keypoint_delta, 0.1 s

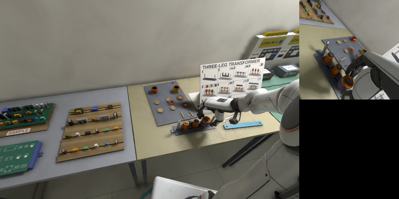R 327 643 445, 0 100 0, -59 0 80, 51, tips 21 30 177, 34 102 178, 9 103 178, -14 57 89, -31 56 82. Base. Camera 711, 0 73 68, 100 0 0

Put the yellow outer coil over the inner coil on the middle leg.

R500500500503500496497500504t500500500i500500500m500500500r500500504l501500502
